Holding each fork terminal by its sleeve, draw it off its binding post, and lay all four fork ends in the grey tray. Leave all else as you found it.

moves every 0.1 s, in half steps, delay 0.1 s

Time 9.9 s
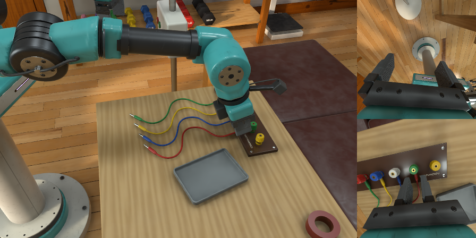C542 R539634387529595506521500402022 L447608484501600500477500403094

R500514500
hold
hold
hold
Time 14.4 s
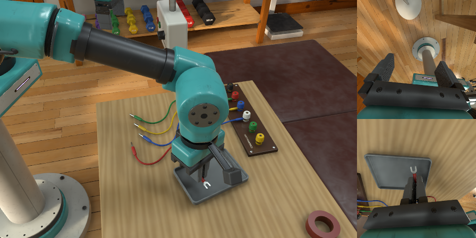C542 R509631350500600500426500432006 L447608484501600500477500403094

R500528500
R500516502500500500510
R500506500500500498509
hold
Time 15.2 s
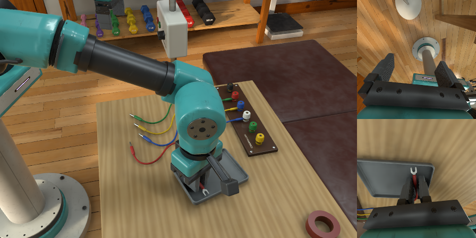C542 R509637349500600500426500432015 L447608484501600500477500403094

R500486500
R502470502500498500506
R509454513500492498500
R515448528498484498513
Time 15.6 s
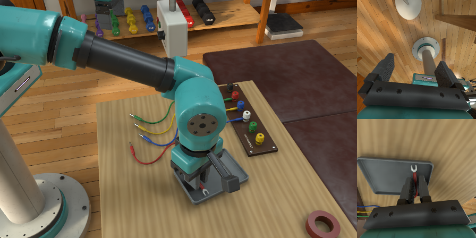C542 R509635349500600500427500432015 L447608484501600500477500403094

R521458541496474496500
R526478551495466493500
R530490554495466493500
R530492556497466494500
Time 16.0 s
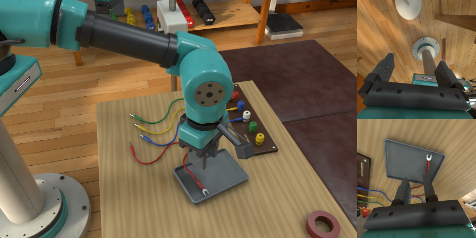C542 R514625358504600498441501419030 L447608484501600500477500403094

R530496556497464492500
R530500556499464492500
R530506556499466492500
R530506556499466492500
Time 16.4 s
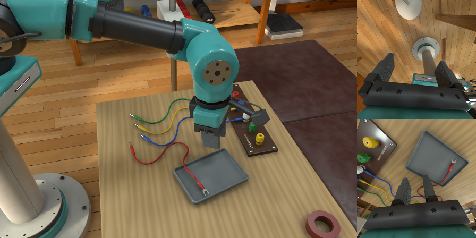C542 R521624370510599497465501406030 L447608484501600500477500403094

R530506556499464492500
R530506554499464492500
R530508558499466492500
R528508556499466490500
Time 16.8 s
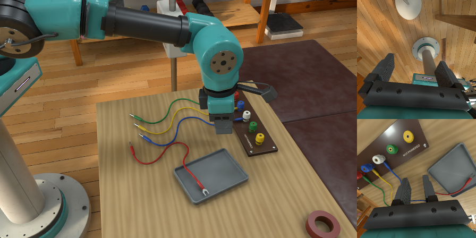C542 R528625383517599500492501400030 L447608484501600500477500403094

R528506554501468490500
R525504547501472492500
R518506534498478496500
R512502521498486498500
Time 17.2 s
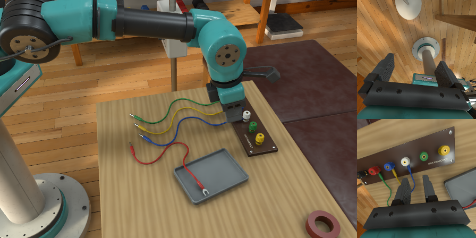C542 R534627394523597504516501401030 L447608484501600500477500403094

R507502511500494498500
R502500504
hold
hold
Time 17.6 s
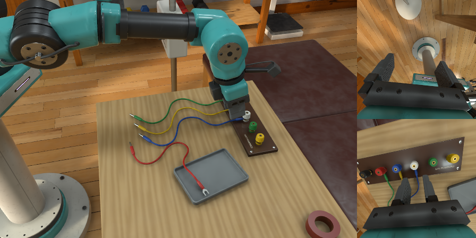C542 R535627397524597505522500402030 L447608484501600500477500403094

R504514500
R506528501500502500492
R504536500
R502532500
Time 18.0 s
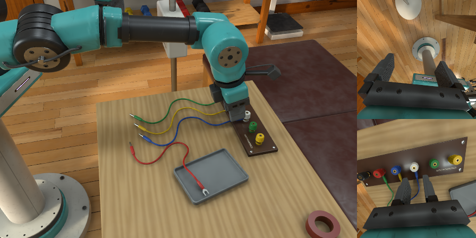C542 R536631397523597505522500402029 L447608484501600500477500403094

R500528500
R500516500
R500506500
hold
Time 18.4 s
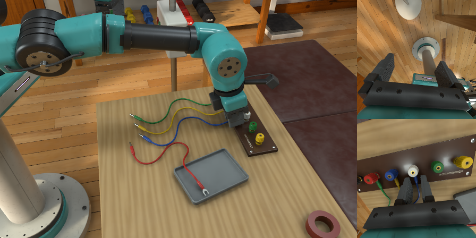C542 R536636397524597505521500402022 L447608484501600500477500403094

R500500500500500500478
hold
hold
hold
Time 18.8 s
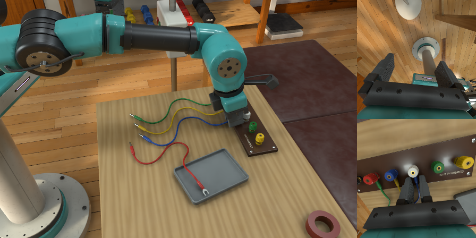C542 R536636397524597505521500402017 L447608484501600500477500403094

hold
hold
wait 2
R492500499
R484500496
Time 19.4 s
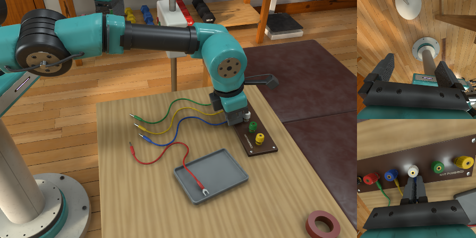C542 R536636397524597505521500402006 L447608484501600500477500403094

R475500493
R471496493
R471478493
R477462489500504502500
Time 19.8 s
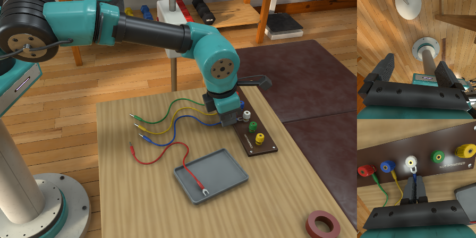C542 R531636396524597505521500402006 L447608484501600500477500403094

R491456473500514504500
R503460456499526508500
R506468446499532508500
R504478444499532508500
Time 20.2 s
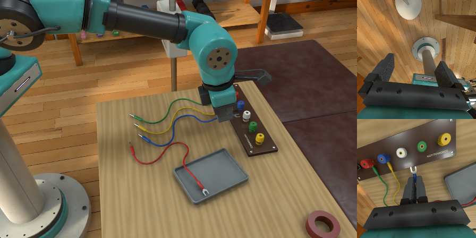C542 R529627390521598502510500401006 L447608484501600500477500403094

R501486440501534510500
R495494439501534510500
R489500436501534508500
R485502440501532508500
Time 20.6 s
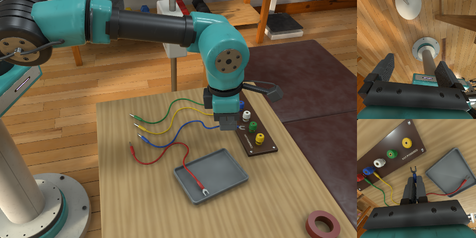C542 R528624377514599498485501401006 L447608484501600500477500403094

R481506441501532508500
R478508443503534508500
R472508444503534508500
R467512450503532508500
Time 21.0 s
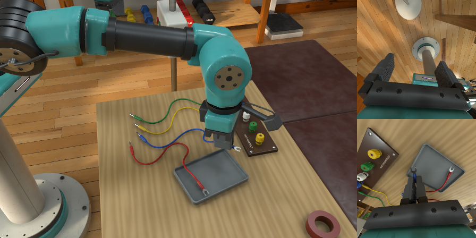C542 R524625364508600497460501408006 L447608484501600500477500403094

R467508458503530508500
R468510462503528506500
R477506473504520504500
R484504484502512504500
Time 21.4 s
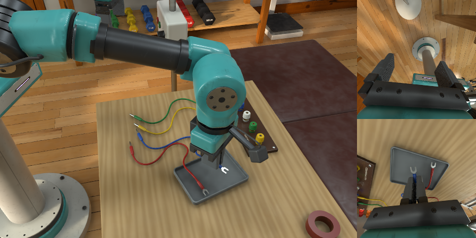C542 R517627355502600499440500420006 L447608484501600500477500403094

R493502493
R498500498
hold
hold
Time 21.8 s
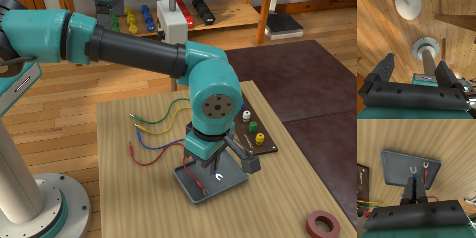C542 R515628352500600500436499424006 L447608484501600500477500403094

hold
R500502500
R500514500
R500528500502502500500
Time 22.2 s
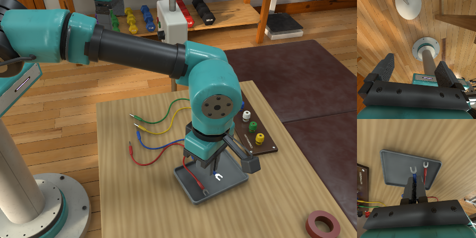C542 R515628352500600499436499423006 L447608484501600500477500403094

R500538500
R500536500
R500528500
R500516500500500500510
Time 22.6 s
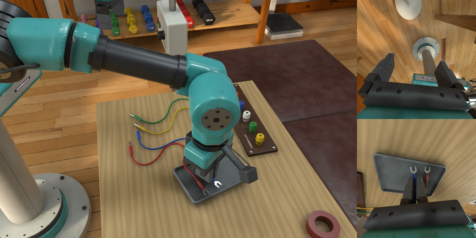C542 R515635352500600500435500424006 L447608484501600500477500403094

R500508500500500498509
hold
hold
R500500500
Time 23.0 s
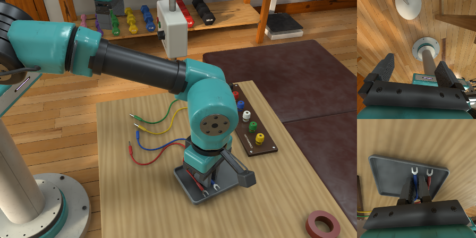C542 R515637352500600500435501424015 L447608484501600500477500403094

hold
hold
R500486500
R502470502498498500506
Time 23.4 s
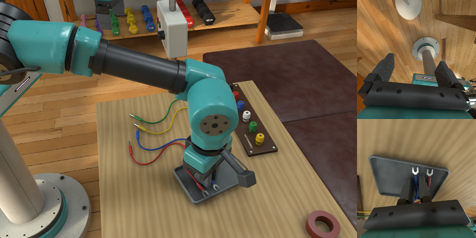C542 R515637352500600500435501424015 L447608484501600500477500403094

R506452517498492500500
R512444536498484498511
R518454554496474496500
R521476567497468494500
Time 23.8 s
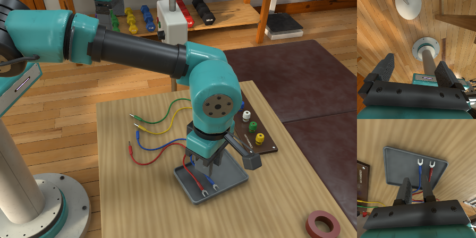C542 R516630355501600500438500421025 L447608484501600500477500403094

R524488575497466492500
R524492575497464492500
R524500575499464492500
R524506573499464492500
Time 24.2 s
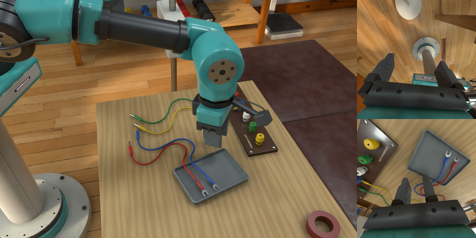C542 R521624372507600498463500407030 L447608484501600500477500403094

R524508573499466492500
R524506575499466492500
R524508575501464492500
R524506575501464492500
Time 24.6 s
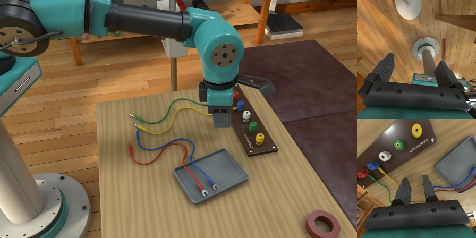C542 R527625388514599499489501401030 L447608484501600500477500403094

R522508569499468492500
R519508563499472492500
R515506546501478494500
R510502531500486496500
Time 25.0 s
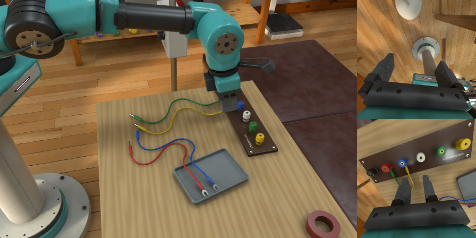C542 R532627403519598503514500401030 L447608484501600500477500403094

R505502513500494498500
R500500504500498500500
R500500500
hold
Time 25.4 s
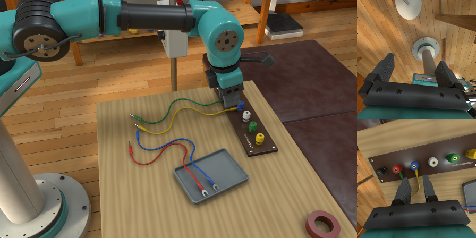C542 R533627408521598504521500402030 L447608484501600500477500403094

hold
R502514498
R502528498500500500492
R502538500
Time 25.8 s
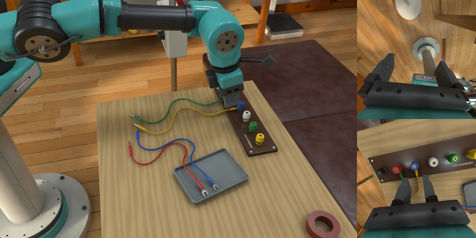C542 R533628408521598504521500402030 L447608484501600500477500403094

R502534500
R502526500
R500514500
hold
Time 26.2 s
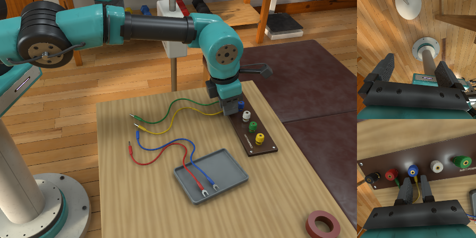C542 R534635408520598504521500402022 L447608484501600500477500403094

R500502500
hold
R500500500500502500478
hold
hold
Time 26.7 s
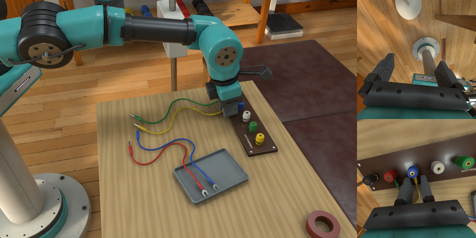C542 R534636408520598504520500402019 L447608484501600500477500403094

hold
hold
hold
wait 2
R494500499
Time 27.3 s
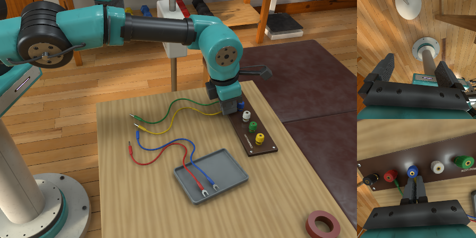C542 R534636408520598504520500402006 L447608484501600500477500403094

R484500496
R475500493
R469496492
R471476493
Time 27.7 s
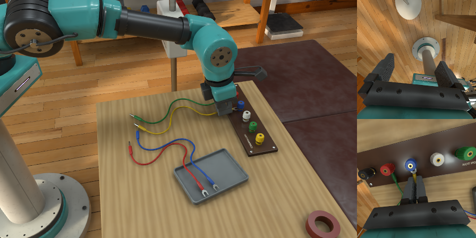C542 R530636407521598504520500402006 L447608484501600500477500403094

R479456488500502502500
R496452463500516504500
R511458439499530506500
R512470427499534508500
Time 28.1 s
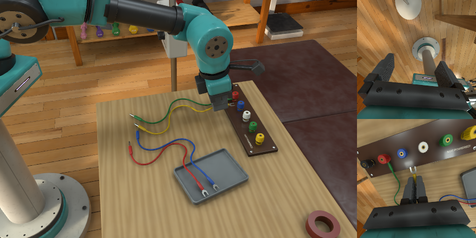C542 R527627400519598502511500401006 L447608484501600500477500403094

R506480426499536506500
R499490423501538506500
R490496426501536506500
R485504424501536508500
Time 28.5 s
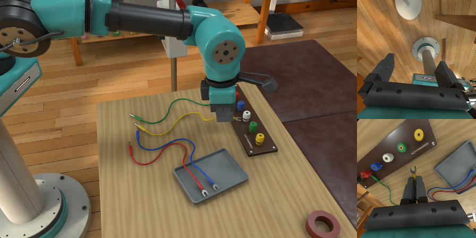C542 R527624384514599499483501401006 L447608484501600500477500403094

R482504426501536508500
R482510426501536506500
R484510430501536506500
R486512432501534506500
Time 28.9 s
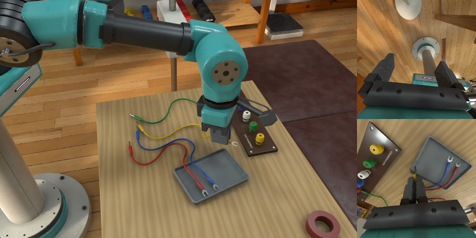C542 R523625368508600497457501410006 L447608484501600500477500403094

R489512440501530506500
R493508457502524504500
R495508473502514502500
R497500488500506500500
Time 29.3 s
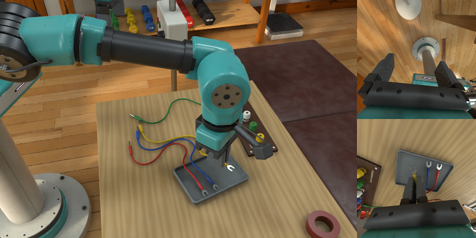C542 R521627356504600497439500421006 L447608484501600500477500403094

R498500496500502500500
hold
hold
hold
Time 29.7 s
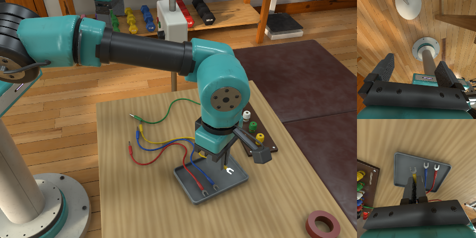C542 R520627355503600497438500422006 L447608484501600500477500403094

R500514500500502500500
R500530500502504502500
R498540500
R498538500
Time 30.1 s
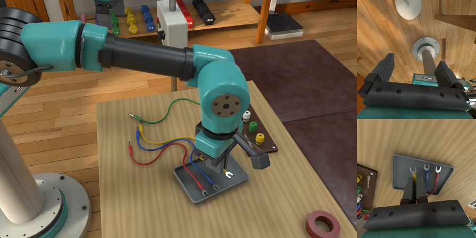C542 R520632355503600498436500423006 L447608484501600500477500403094

R498528500
R500516500500500500510
R500506500500500500509
hold
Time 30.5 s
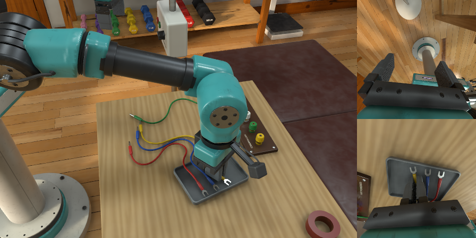C542 R520637355502600498436500423006 L447608484501600500477500403094

hold
hold
hold
hold
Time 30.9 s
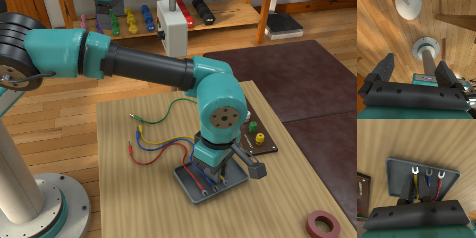C542 R520637355502600498436500423015 L447608484501600500477500403094

hold
R500486500
R502470502500500500506
R504454519498494498500
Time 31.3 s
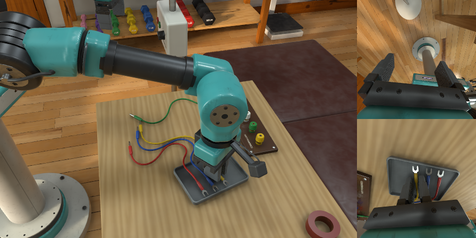C542 R520635355502600498436500423015 L447608484501600500477500403094

R506448539498484498510
R509456559498474496500
R513476576498468496500
R513486584496464496500
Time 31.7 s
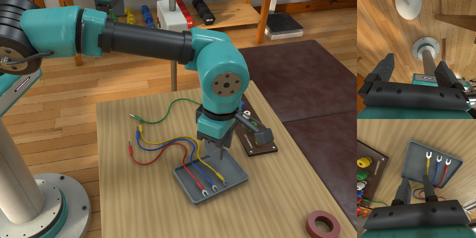C542 R522625365505600497448500414030 L447608484501600500477500403094

R512494586499464494500
R514498584499464494500
R515504582499466494500
R513508584501466494500
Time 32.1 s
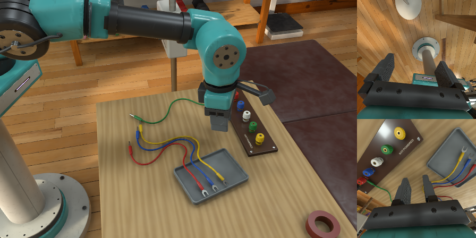C542 R525624382510600497471500404030 L447608484501600500477500403094

R512508586501464494500
R514508584501464494500
R513506582501466494500
R511508580499468494500
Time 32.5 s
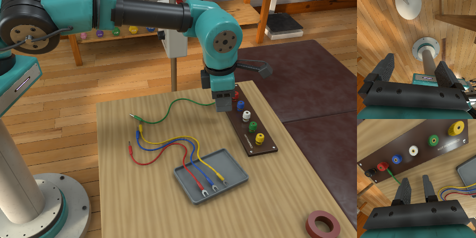C542 R528625400515599501498501400030 L447608484501600500477500403094

R512506570499470494500
R510506553500476496500
R504504535500486498500
R502500516500494498500
